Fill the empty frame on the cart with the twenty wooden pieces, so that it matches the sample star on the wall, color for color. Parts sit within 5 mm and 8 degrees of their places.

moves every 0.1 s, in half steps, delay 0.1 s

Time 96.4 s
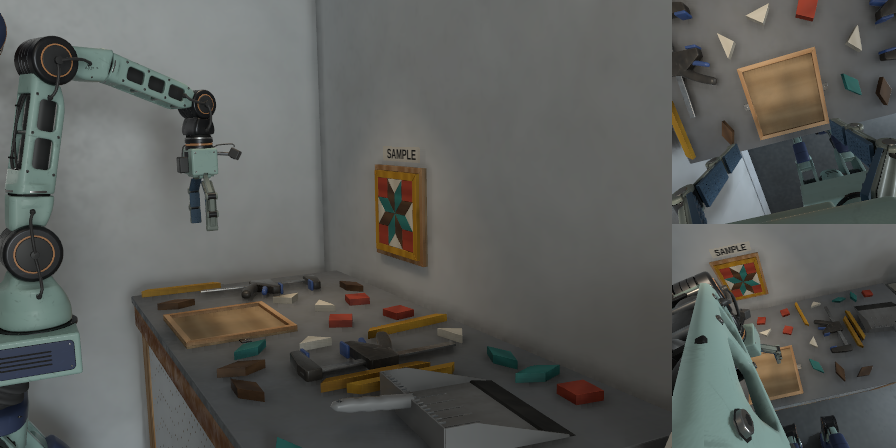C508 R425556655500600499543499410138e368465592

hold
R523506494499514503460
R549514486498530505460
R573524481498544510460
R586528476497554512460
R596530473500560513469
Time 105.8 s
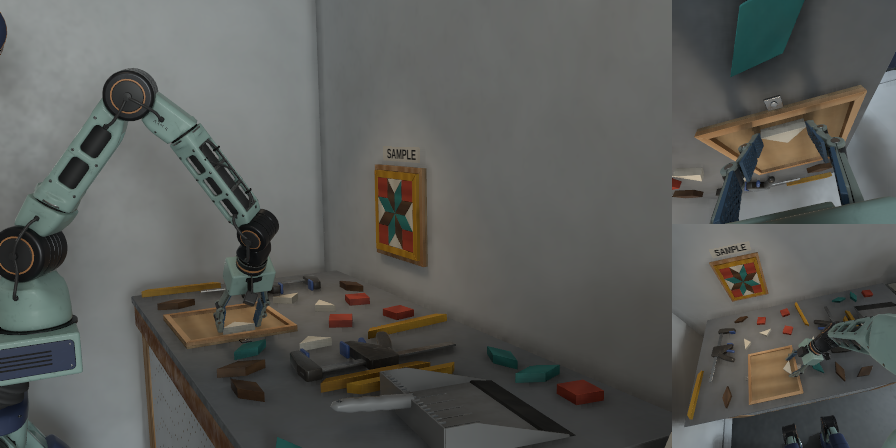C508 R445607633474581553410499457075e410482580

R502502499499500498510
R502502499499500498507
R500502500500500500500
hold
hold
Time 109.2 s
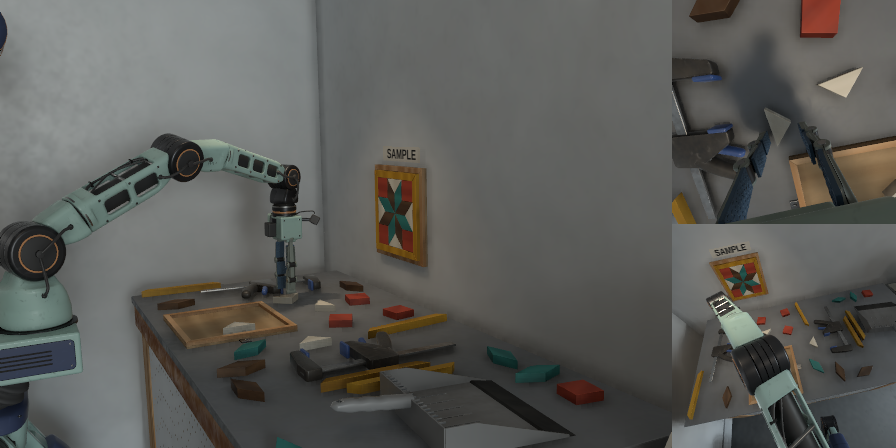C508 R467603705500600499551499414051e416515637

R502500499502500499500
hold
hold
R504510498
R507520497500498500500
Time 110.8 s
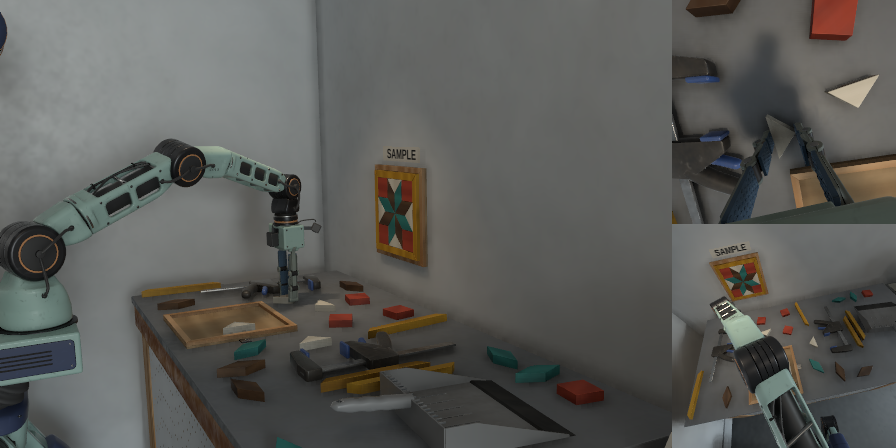C508 R468607705500600500551500414037e416516637

R459464468500502500500
R441468455500504500500
R428478445499506503500e467418449
R423484439499506503500e465424448
R425488438498504501500e458432453
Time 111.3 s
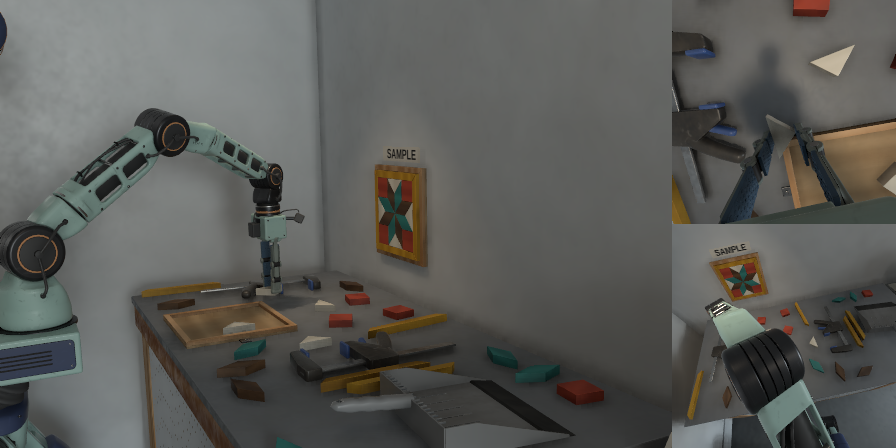C508 R456600696501600501549500413037e410498628

R424492441498504501500
R423496439497506504500
R426500442
R430504444498504501500
R447512456498504501500
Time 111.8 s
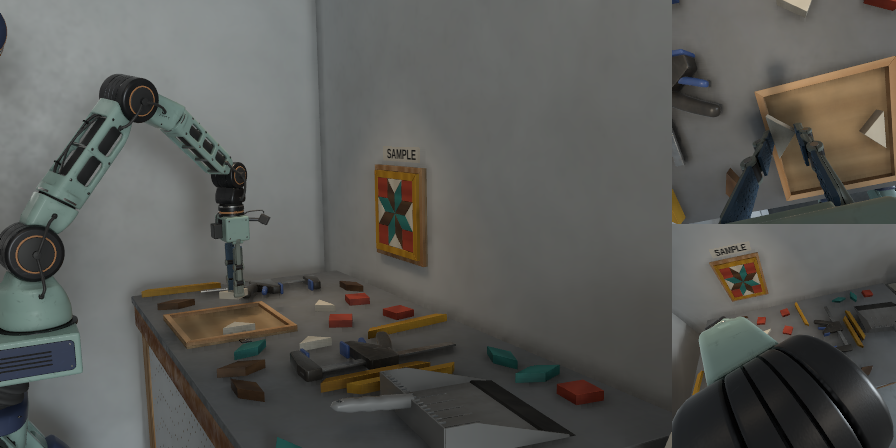C508 R433599677500600500544500410037e394479613

R467518471
R486514489
R495504498
hold
hold
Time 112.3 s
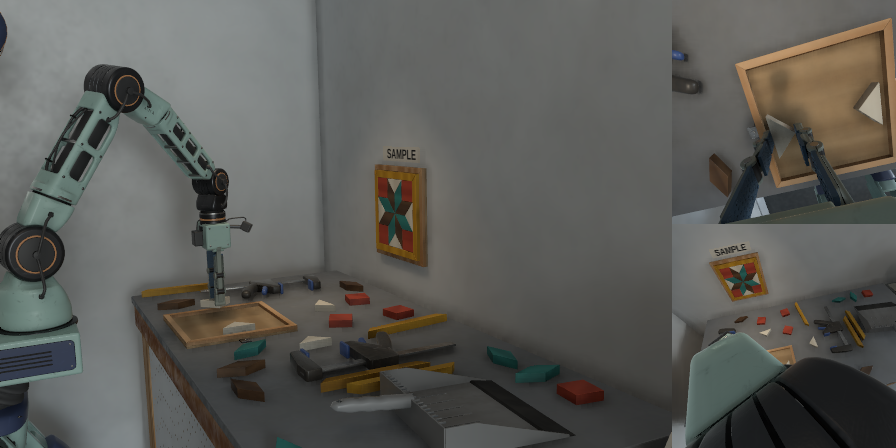C508 R427601672500600500543500410037e392478612

hold
R504502498500502500500
R508504498500504500500
R506508499
R502512499
R499518498
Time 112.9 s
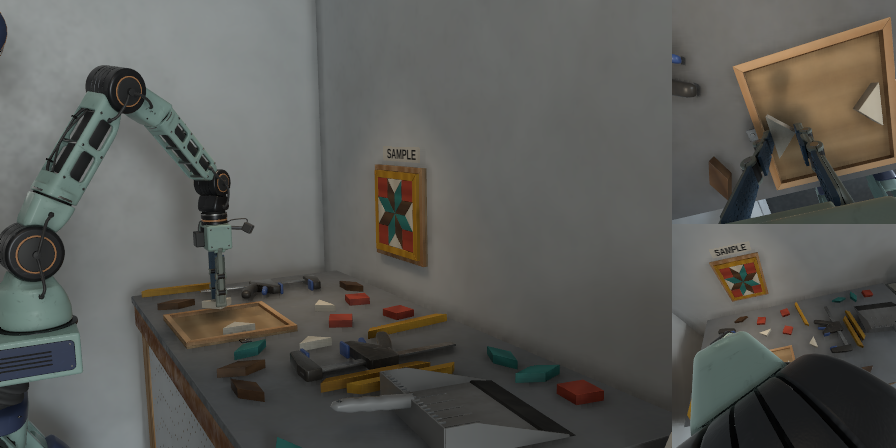C508 R428602672500600500541500409037e393478613

R500522500
R500520500
R500514500
hold
hold
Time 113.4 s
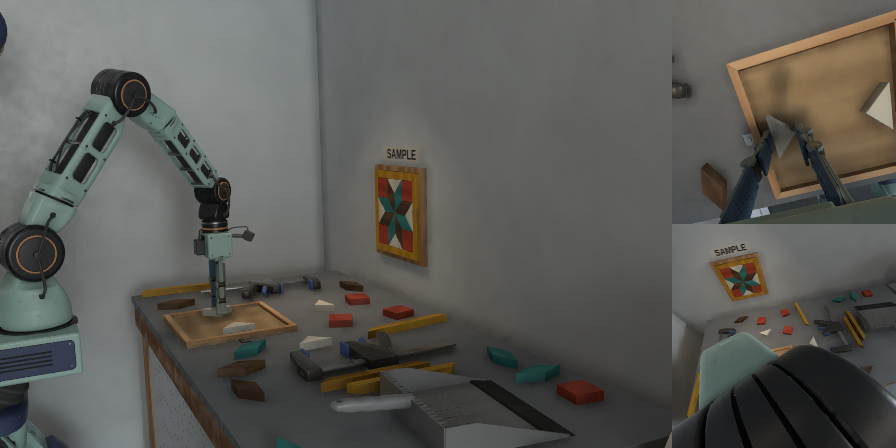C508 R428607672500600499541500409037e395480615

R500502500498500501510
R500502500498500501507
hold
hold
hold
hold
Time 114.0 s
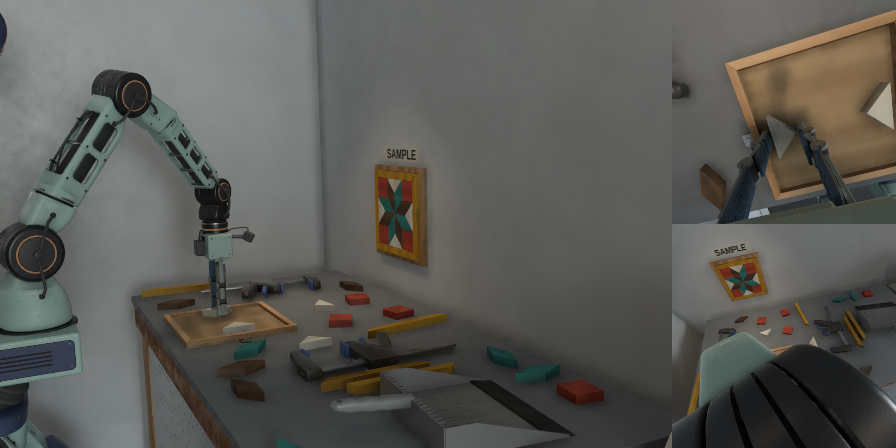C508 R428607672500600499541499409044e395480615

R500490500
R503478496
R519468480
R541464461500498500507
R563474440
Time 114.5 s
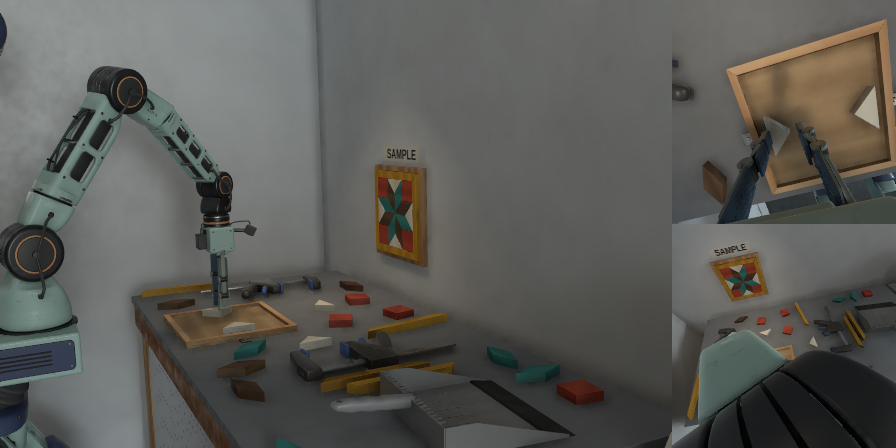C508 R432601668500600499542499409045e394478610

R575486428500498500500
R578492422500498500500
R578492422499498498500
R580494421499498498500
R580496421500498500500
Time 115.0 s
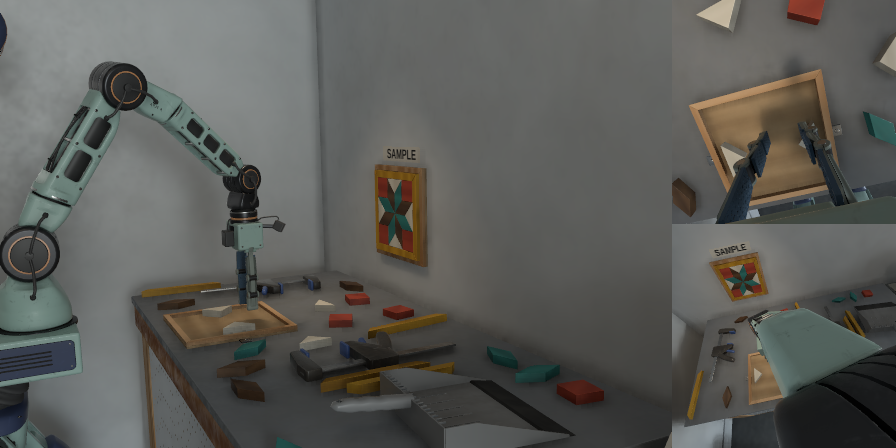C508 R451598649500600499544499410051e398477602

R580500421500498500500
R581502423499496498500
R579504423e537518465
R578506422499498498500
R576508423
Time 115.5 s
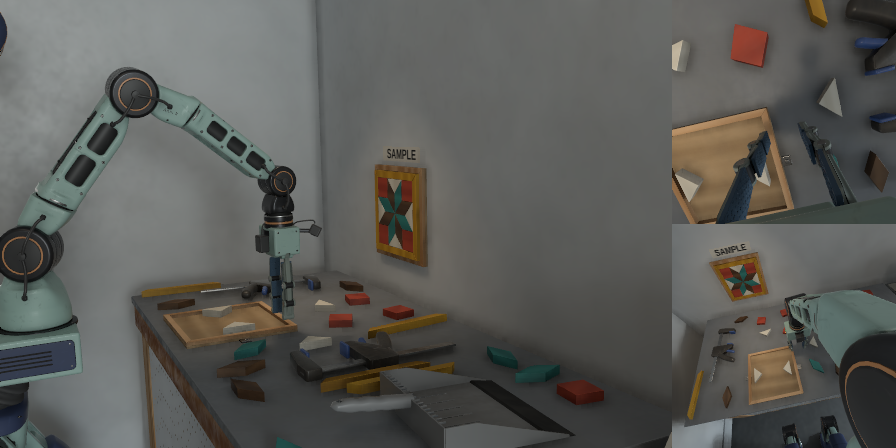C508 R473599627500600499546500411051e407481593

R571510430502498499500
R557516443
R538522463
R518516483
hold
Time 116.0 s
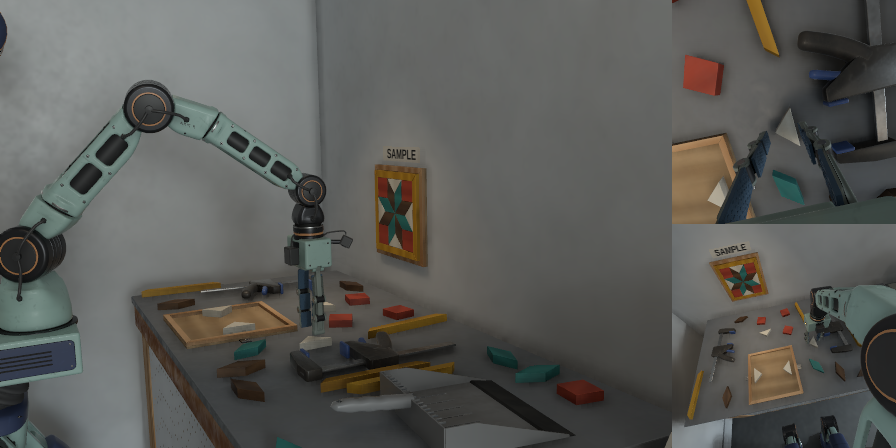C508 R488603612499600500547501412051e417488586

hold
hold
hold
R497510504
R495520504
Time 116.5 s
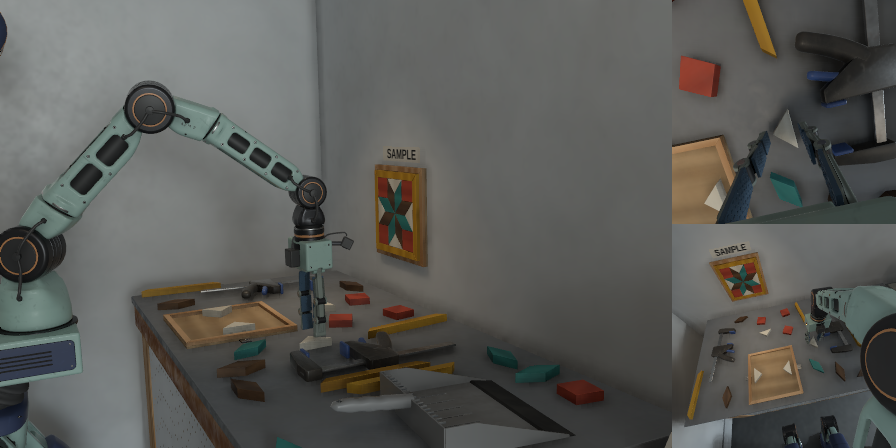C508 R488603612500600500547500412051e417488586

R495522503
R498518501500498500477
R500512500
R502506499
R500502500
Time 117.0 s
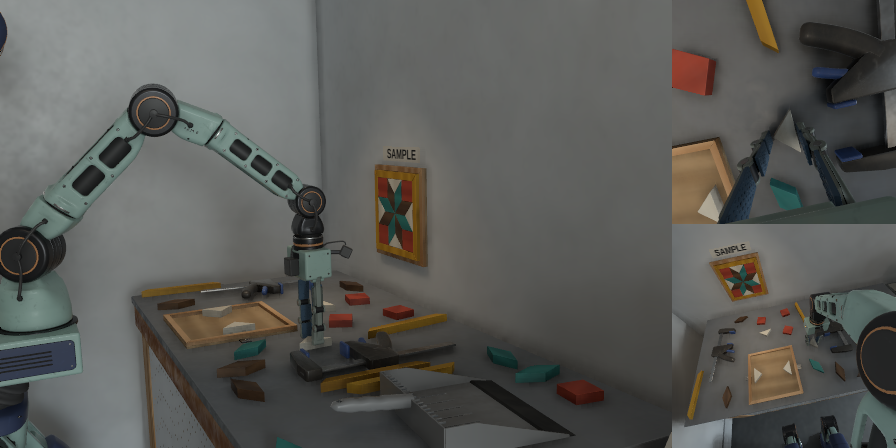C508 R487608612500600500548500412038e418489587

hold
hold
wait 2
R500492500
R496480502500504500500
R476470511500516500500
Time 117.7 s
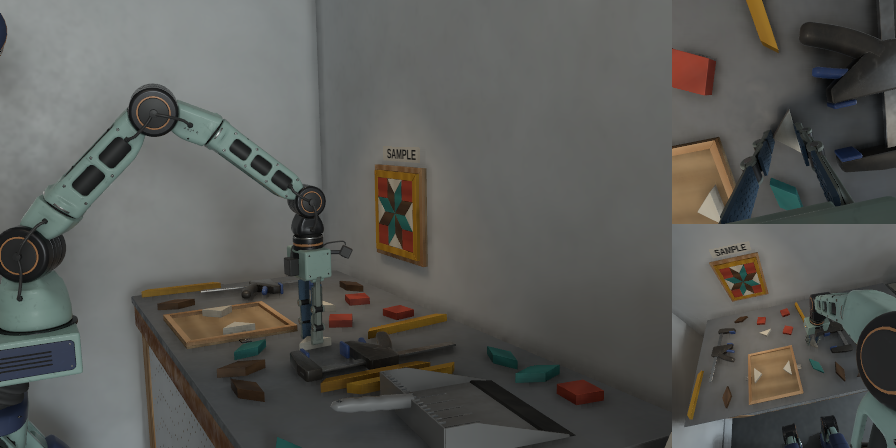C508 R487607612500600500548500412037e418489587

R452466525500532500500
R428468536498548501500
R416476541498556501500
R411484546501560502500
R409488547501562502500
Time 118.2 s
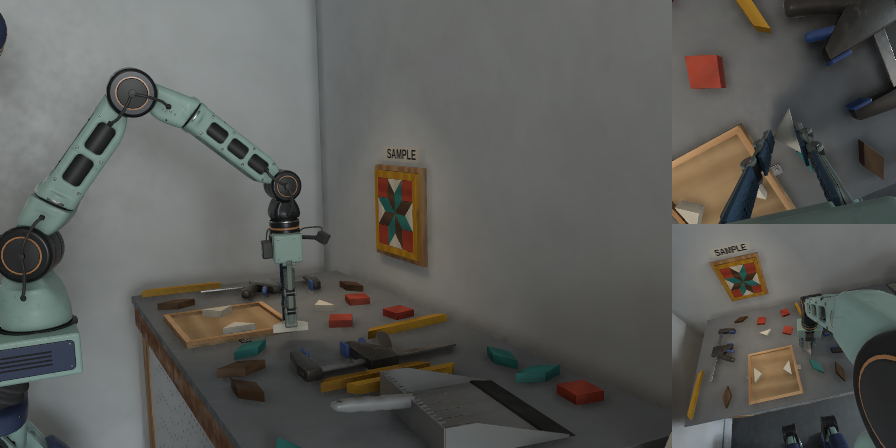C508 R473600619501600500515499401037e405479592

R407490546499562503500
R409492547501562502500
R409496547501564502500
R410498544501562502500
R408500545502562504500
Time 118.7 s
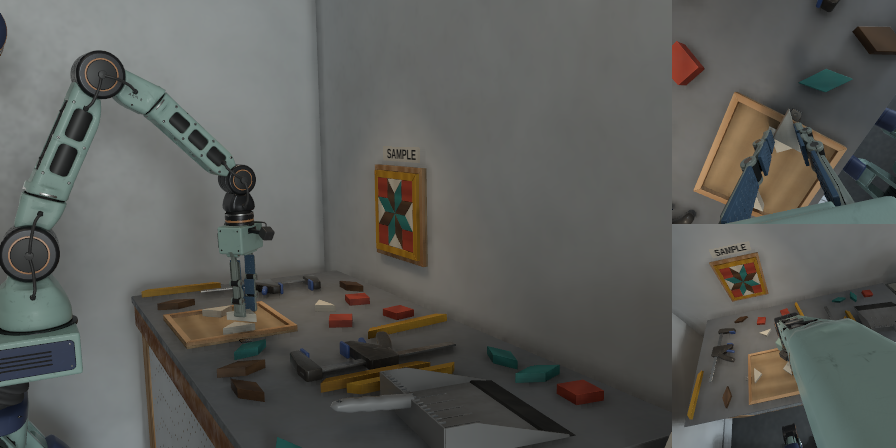C508 R445597634501600500451500413037e385471598

R409502547501562502500
R416502543501556502500
R425504537501552502500
R443512529501540502500
R463520520501526502500
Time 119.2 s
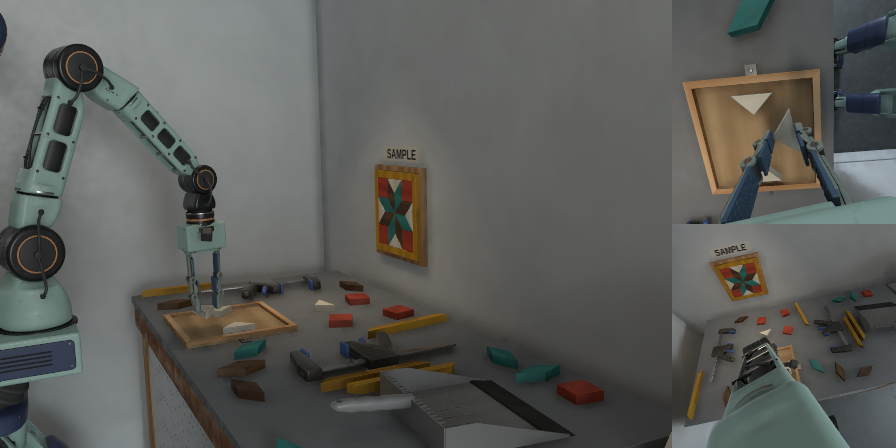C508 R424598644501600500416501446037e376468600

R480516509501514502500
hold
R500498500501500502500
hold
hold
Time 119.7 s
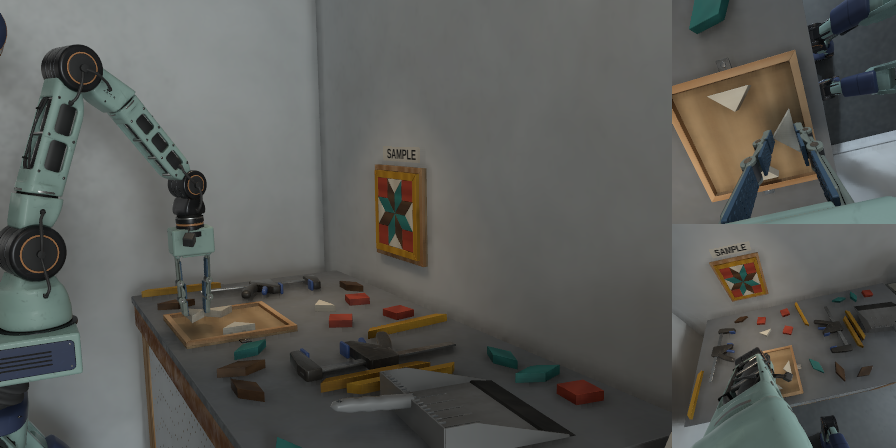C508 R419600647500600500410500457037e376468602

R500508500500502500500
R500516500498502501500
R498520501
R500522500
R500518500
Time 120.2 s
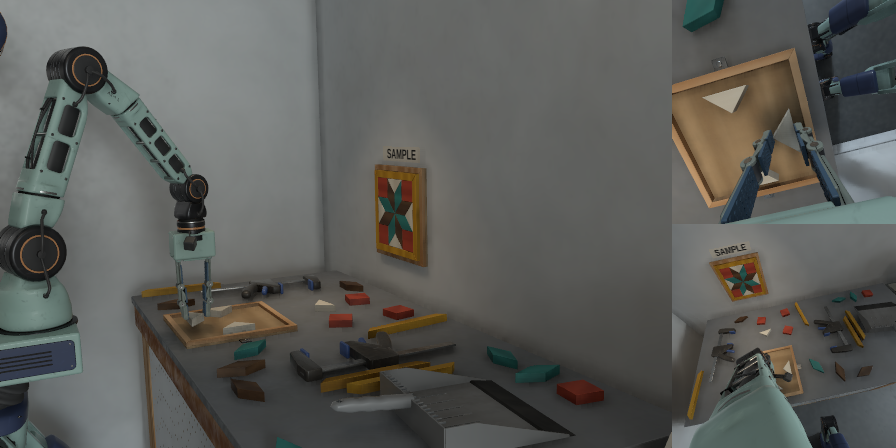C508 R419604647499600499409499458037e379470604

R500514500
hold
R500502500
hold
hold
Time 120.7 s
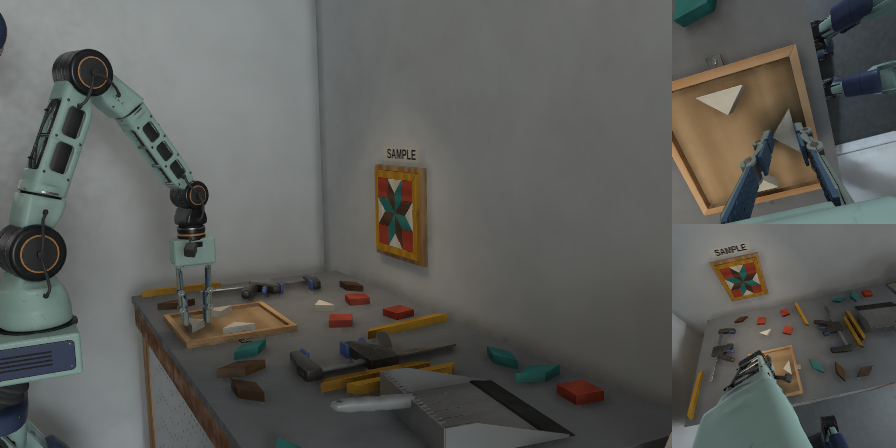C508 R419606647499600499409499458037e380470605

R500500500500502500510
R500500500500502500507
R500500500500500500500
hold
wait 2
R500490500
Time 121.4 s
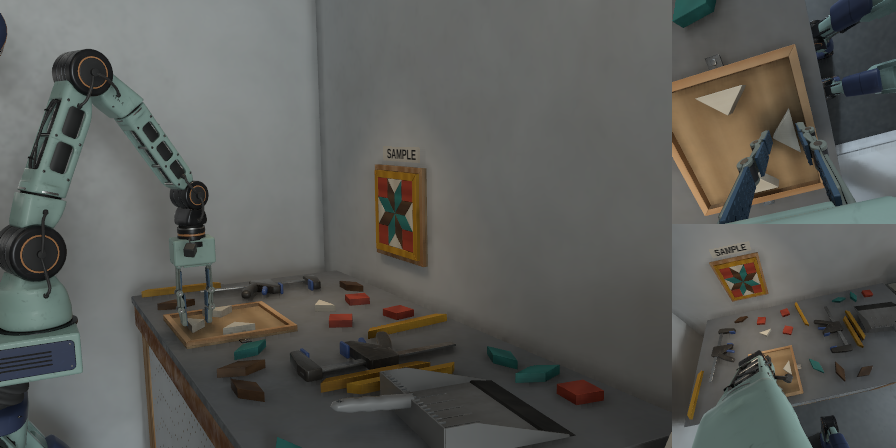C508 R419606647499600499409499459044e380470605

R503480496500498500500
R521472479500490500500
R543470460500482500500
R562478443500474500500
R571488430500468500481
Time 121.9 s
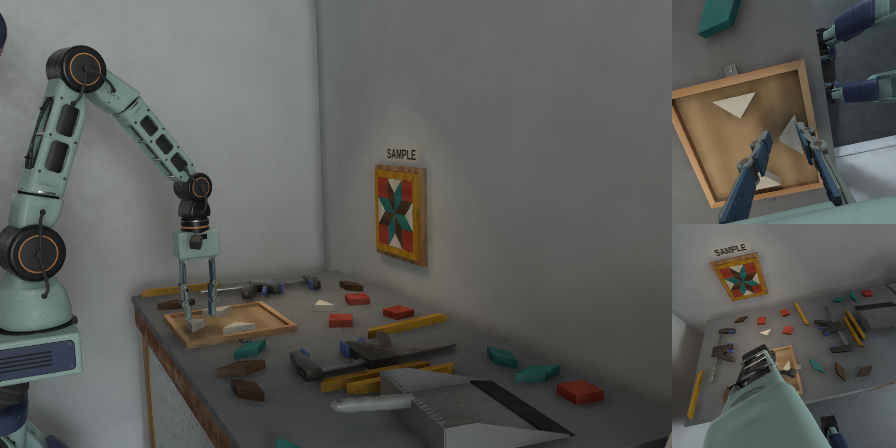C508 R423601643500600499412499452044e378469601

R575492428500466500500
R578492426499466498500
R576492427499466498500
R577492424499466498500
R575492425499466498500
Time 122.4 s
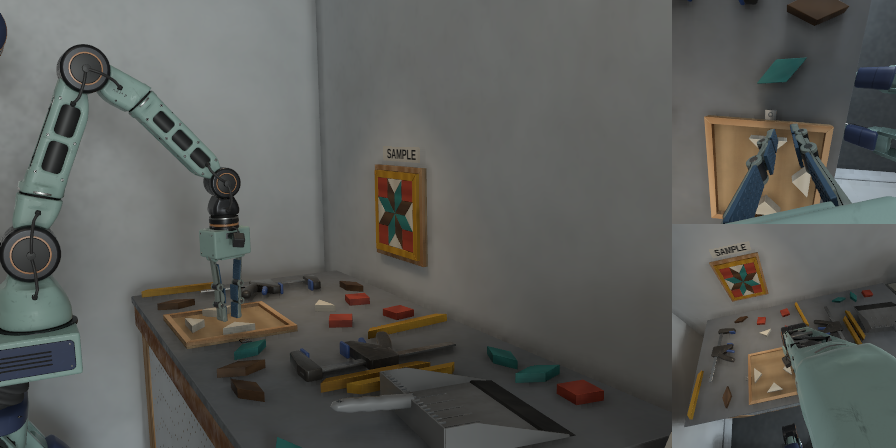C508 R444598623499600500432500427025e384470595

R576492427497464499500e541512474
R575494428497466499500
R576496427499466498500
R576498427499466498500
R577500424499466498500
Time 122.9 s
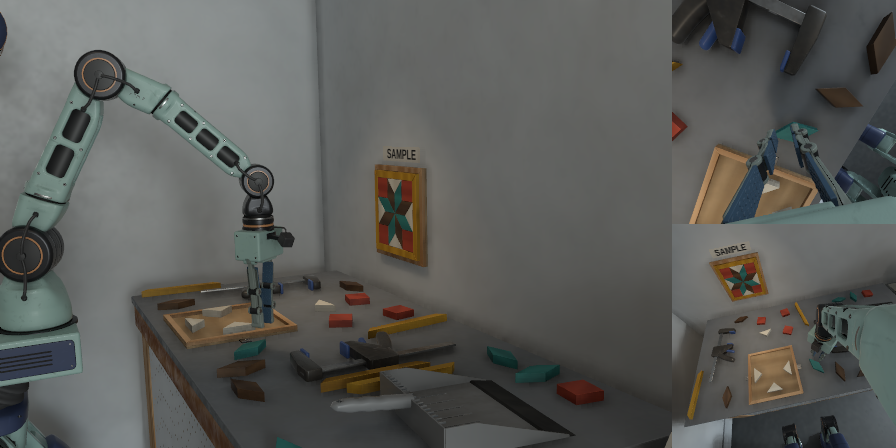C508 R464596602499600500459499409025e396473588

R575502428499466498500
R575504428499466498500
R576506427499466498500
R577508424499466498500
R577508424499466498500
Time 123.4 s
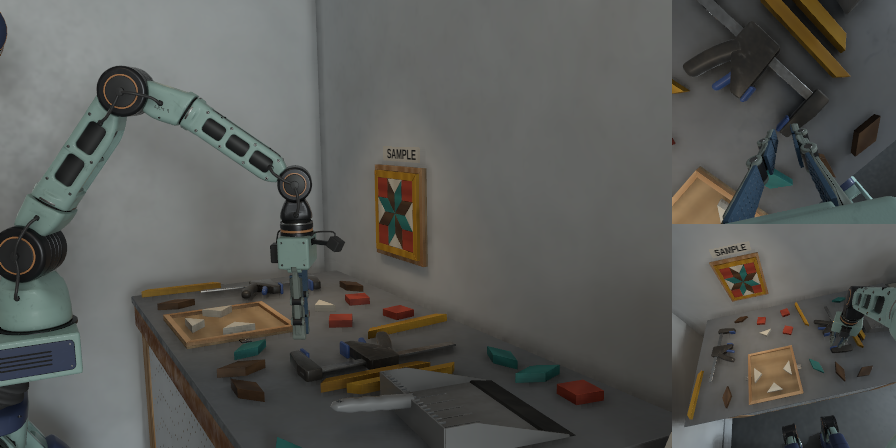C508 R487597580499600500494500400025e413485577

R575508425501466497500
R575508425501466497500
R575508425499466498500
R573508429499468498500
R570510432499470498500
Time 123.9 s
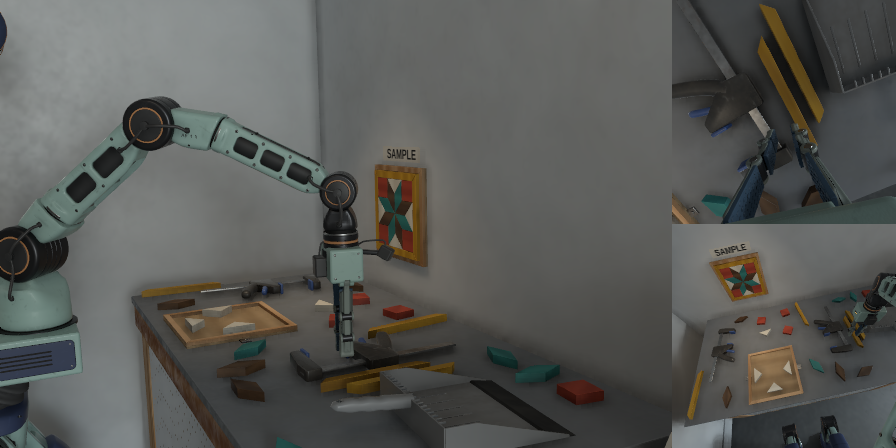C508 R508599559499600500527500404025e428502566

R553518447499476498500
R535524466498484496500
R517514485
R506504495
hold
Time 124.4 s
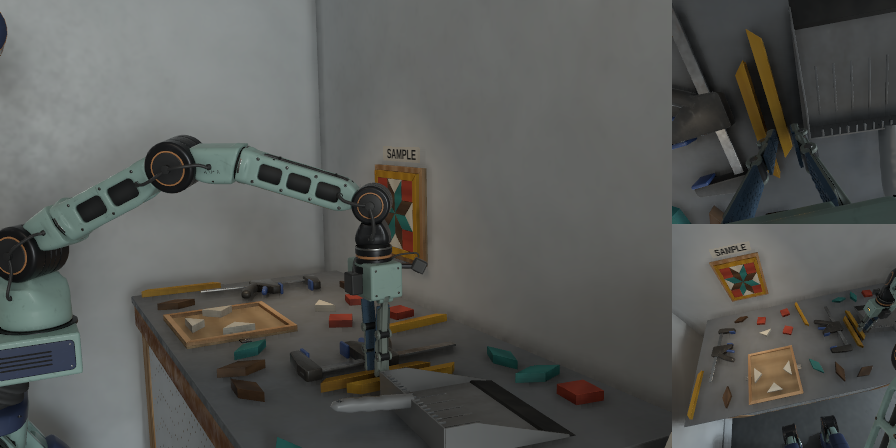C508 R519603549500600500542500409025e434514562

R500500500500500500500
hold
hold
R498512505
R495522509500498500500
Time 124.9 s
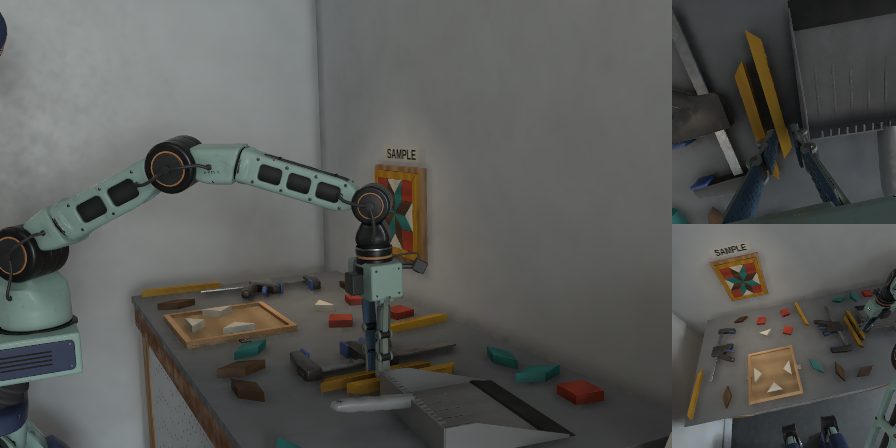C508 R519603549500600500542500409025e434514562

R496524506
R499518503500500500485
R500512500500500500500
R500506500
hold
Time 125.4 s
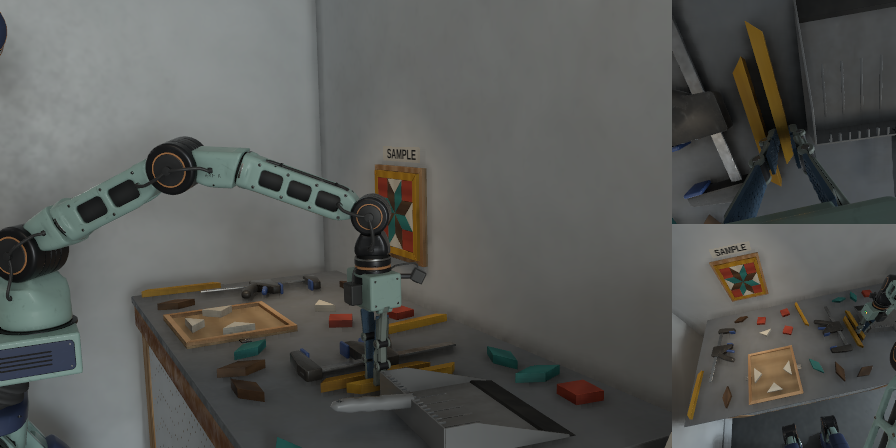C508 R518608550500600500543500410019e434515562

hold
R500506500500500500507
hold
hold
hold
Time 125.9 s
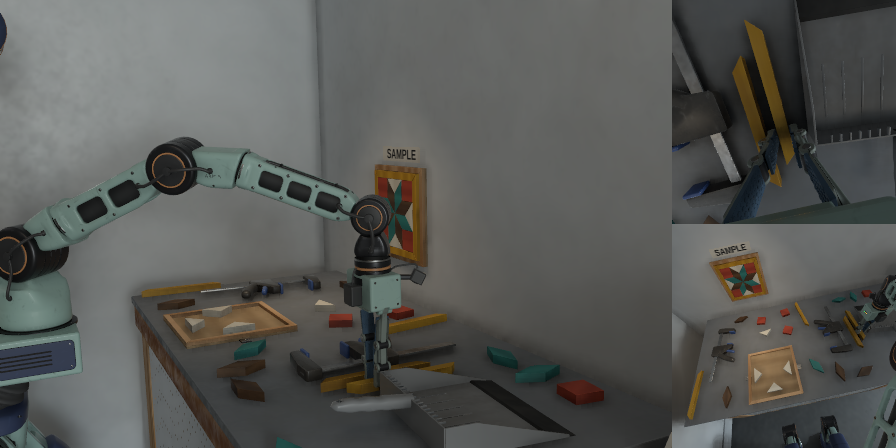C508 R518608550500600500543500410026e434515562

hold
hold
R500488500
R502480499
R503474496
R503478492500502500500
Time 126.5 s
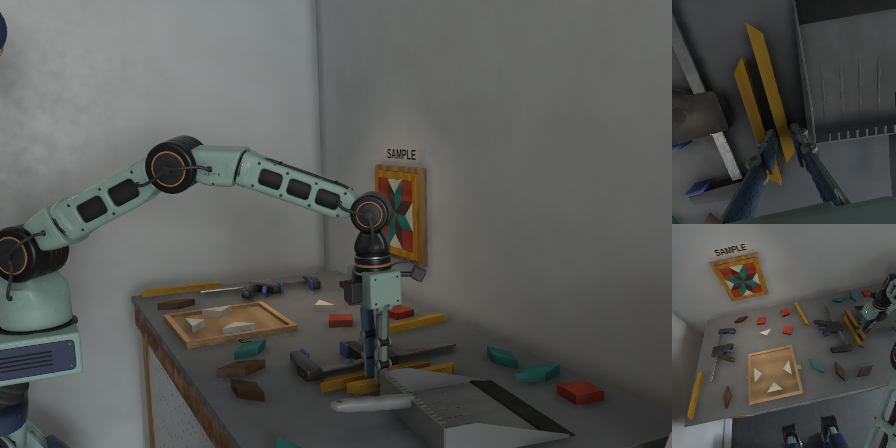C508 R518606550500600500543500410026e434514562

R504484494
R501496497
hold
hold
hold
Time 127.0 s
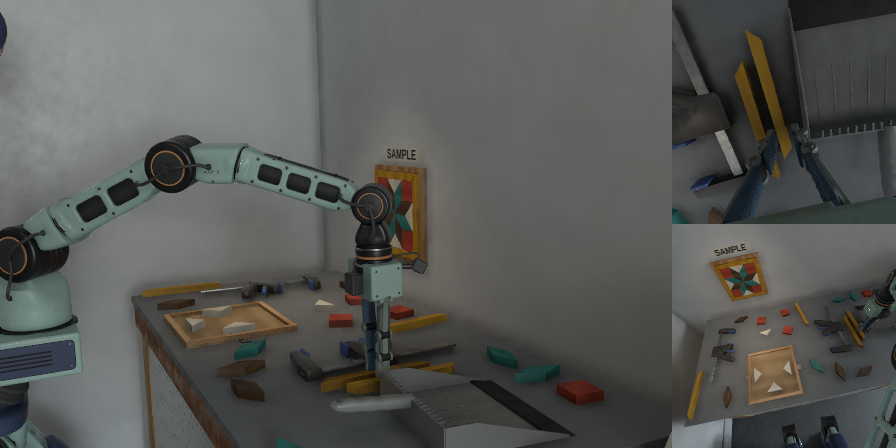C508 R519603549500600500542500409026e434514562

R498516505
R495530509
R497530508
R499520503500498500484
R500514500
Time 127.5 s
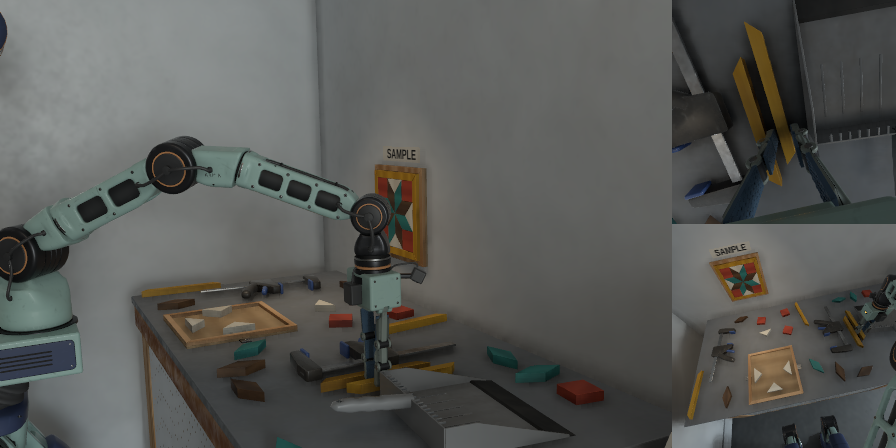C508 R518608550500600500543500409026e434514562

hold
hold
hold
hold
R500490500
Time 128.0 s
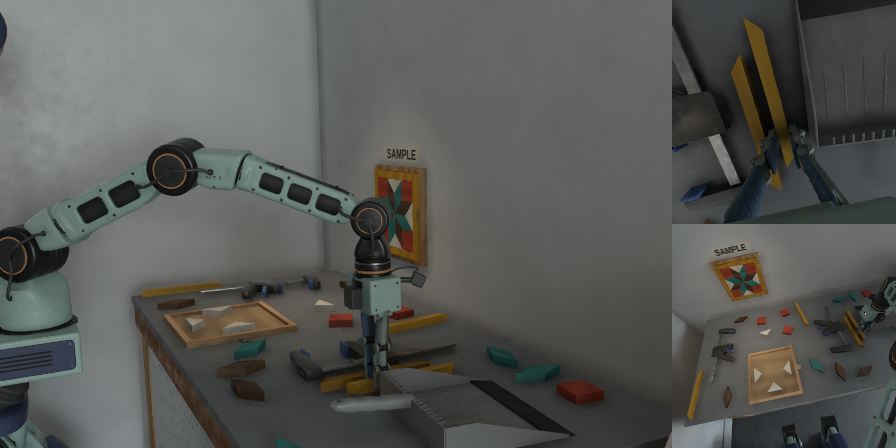C508 R518609550500600500543500410018e435515562

R498478501
R492456511
R479442525
R459448550
R439468573
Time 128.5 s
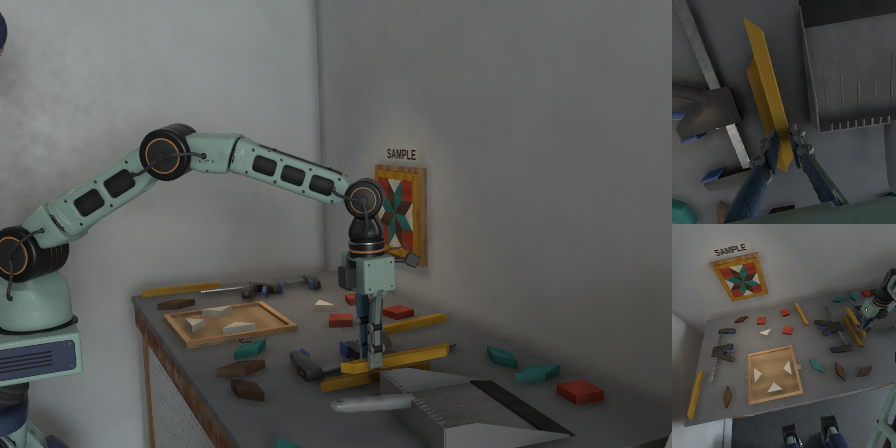C508 R513598556501600500543500410018e429504565

R430486581
R429492579e452438525
R431496579
R431498579
R427498585
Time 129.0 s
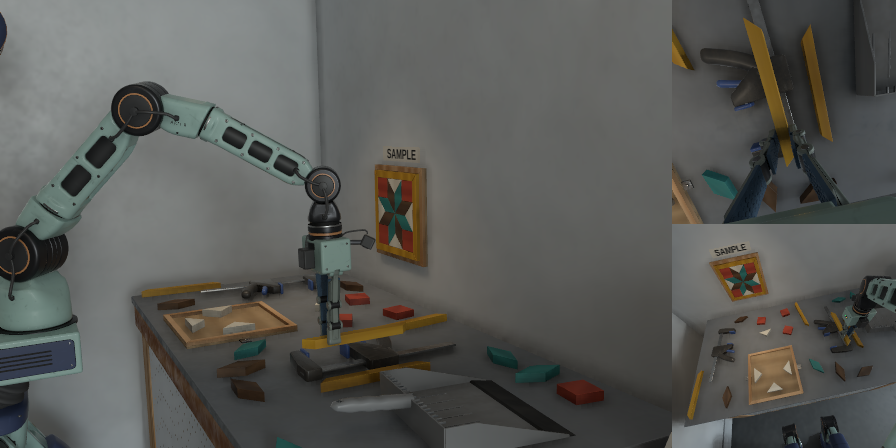C508 R496596576501600500543499410018e418489572

R430496581
R428496582
R428496582
R430498581
R428498582503500501500
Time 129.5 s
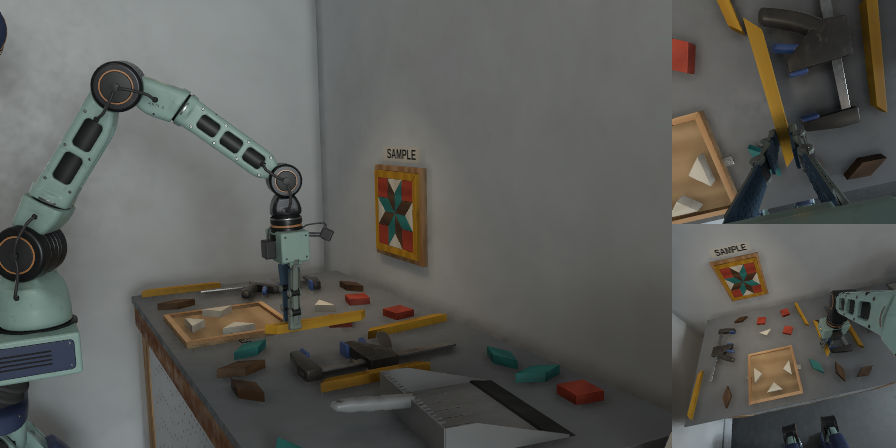C508 R476596598501600500543499410018e405478581

R427496580
R429496579
R430498581
R430500581500500500500
R428502582
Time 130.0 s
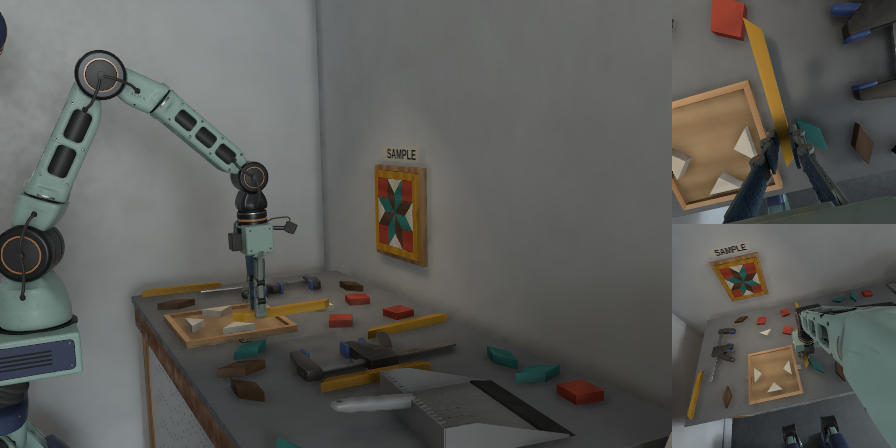C508 R454595623501600500543499409018e392472591

R429502579
R429502579
R428504582
R428504582
R428504582
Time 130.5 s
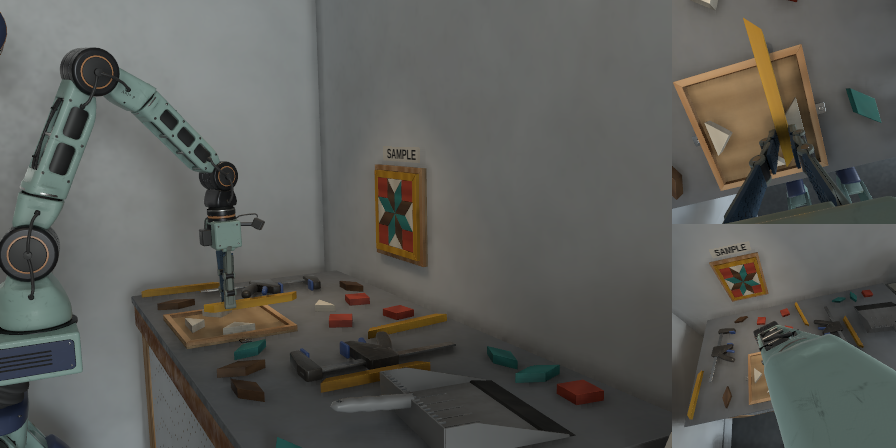C508 R437596643502600500542499409018e386470596

R427504580503500501500
R429504579
R427504580
R433506575
R448514559e507512530
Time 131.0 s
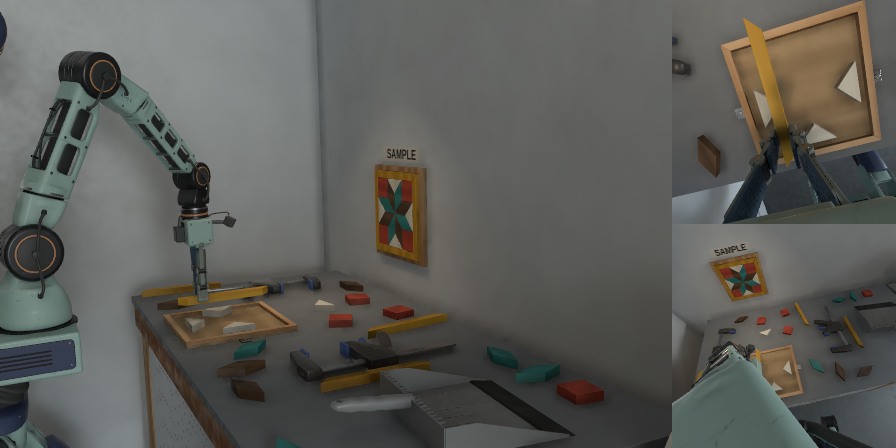C508 R417597665502600500542500409018e383471605

R467522538e513512523
R484516518
hold
R500498500
hold
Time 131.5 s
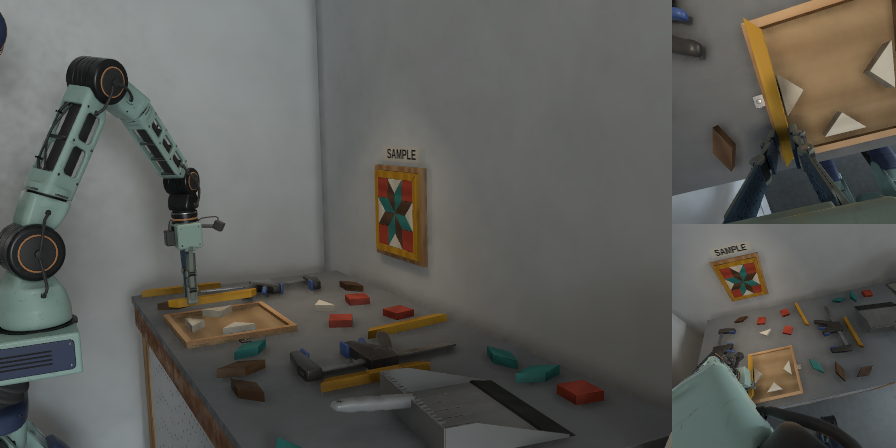C508 R411601673502600501542500409018e385473610

hold
hold
R503508501
R505516502499498498500
R504518500
R502516499
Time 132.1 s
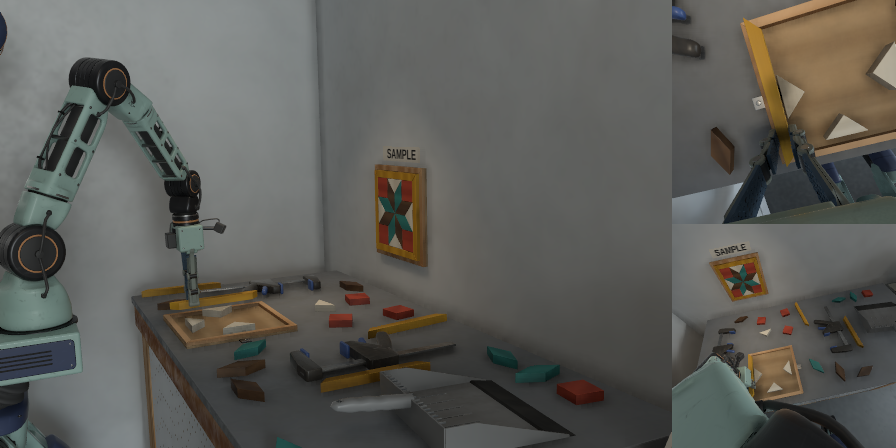C508 R412603673502600500543499410018e386474611

R501510497
R501506497
R501506497
R501508497
R498506501
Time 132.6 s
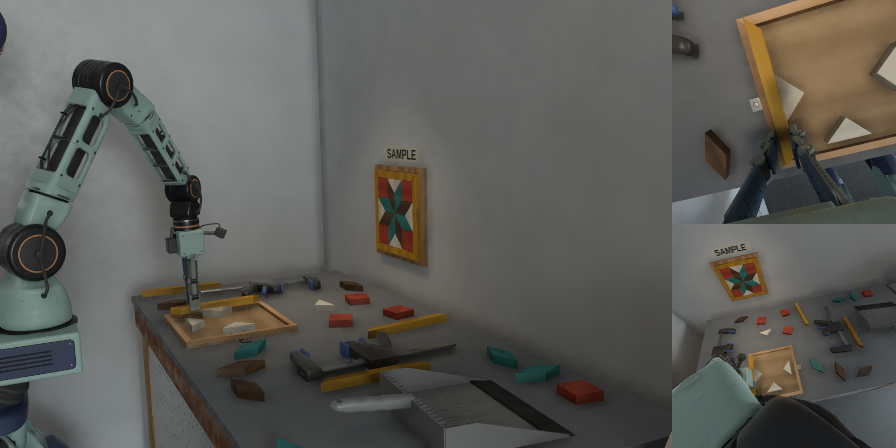C508 R412605672502600500543499410018e387475612

R496504502
R498506501498500501500
R501506502499500503500
R501504502499500503500
hold
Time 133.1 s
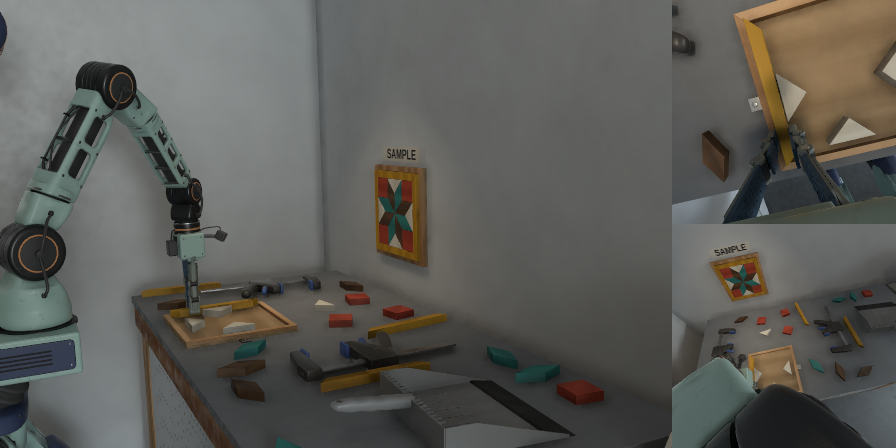C508 R412607673501600500543499410018e388476614

hold
R500498500500500500510
R500498500500500500507
hold
hold
hold
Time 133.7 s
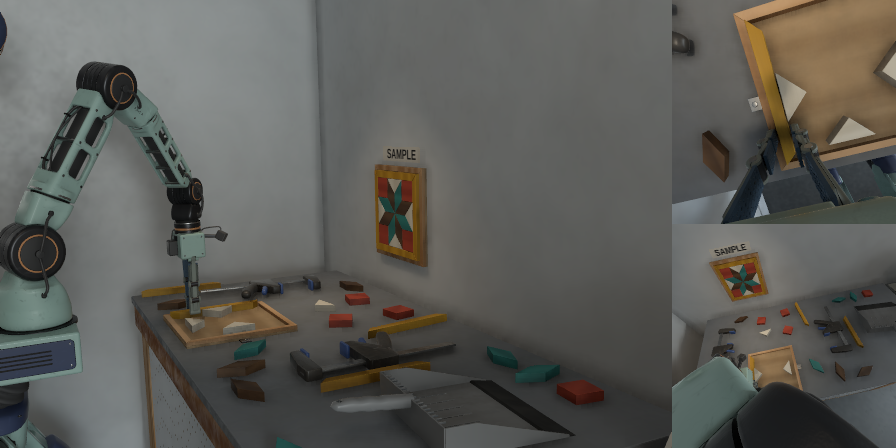C508 R412607673501600499543499410026e388476614

hold
R500492500
R504480500500498500500
R526470503500484500500
R550468508500468500526
R578478510500454500500
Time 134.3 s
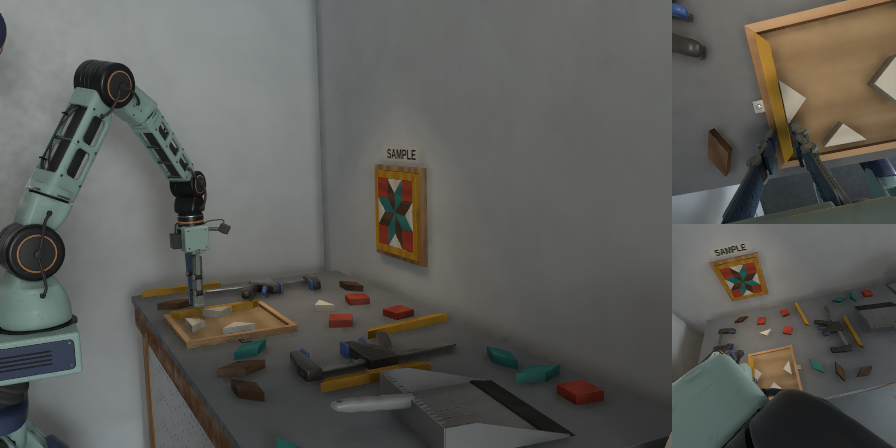C508 R416602673501600499551499414026e388475612

R594488513500442500500
R606492515500436500500
R609492516502432499500
R606492515502432499500
R608494514501434497500
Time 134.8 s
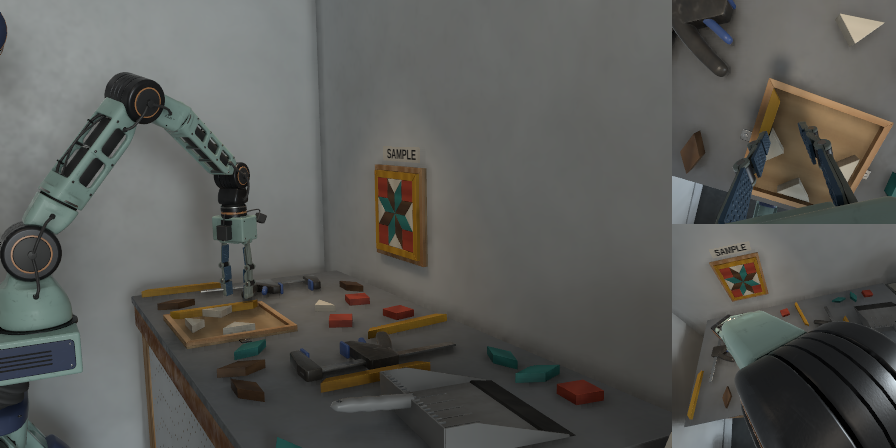C508 R442598677500600500590500456052e403483611

R607500516501434497500
R604504515501434497500
R604506515501434497500
R608508514501434497500
R599510514501438497500
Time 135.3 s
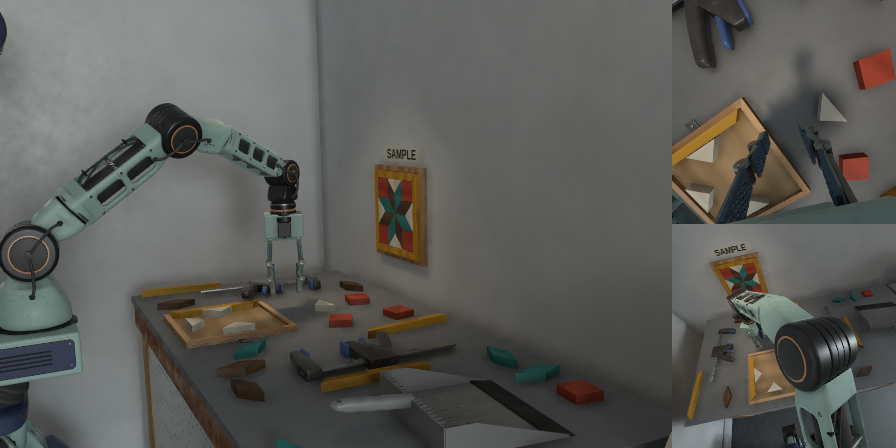C508 R472599681499600500598501518052e421500613

R589510511501444497500
R569516512501456497500
R545524508501472497500
R522516505501486497500
hold
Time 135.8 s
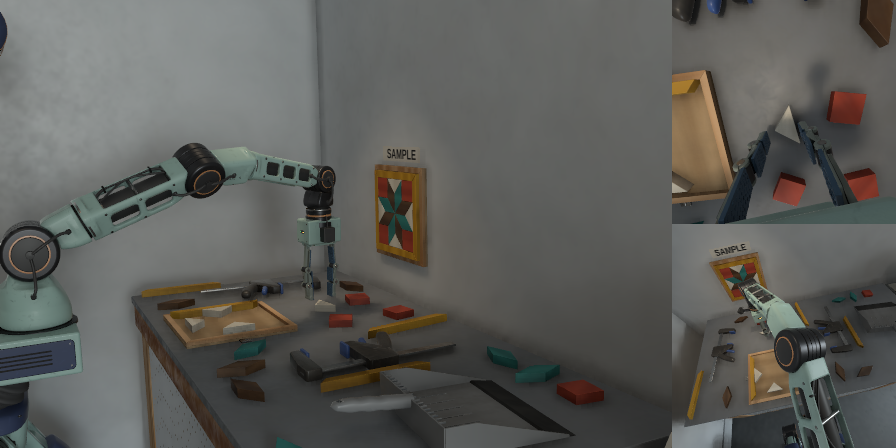C508 R491603683499600500583501556052e430521620

hold
hold
hold
R496510502500498500500
R494522505
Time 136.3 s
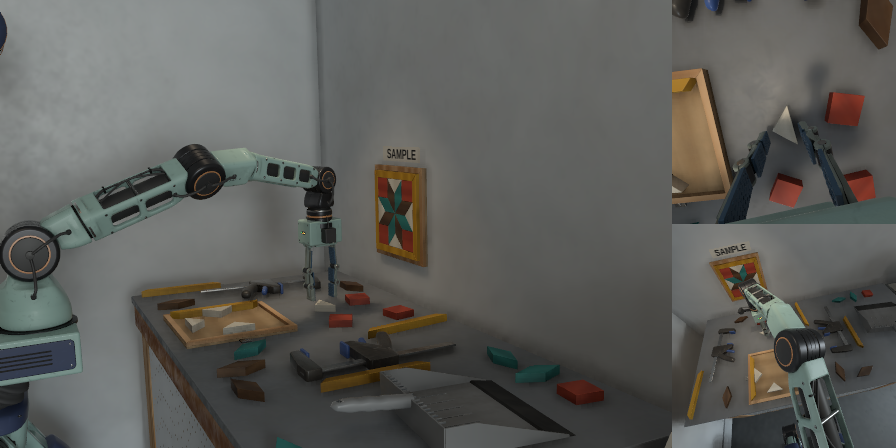C508 R491603684500600500583500556052e431521621

R494526505500498500500
R496520502500498500477
R499510498
R502506499
hold
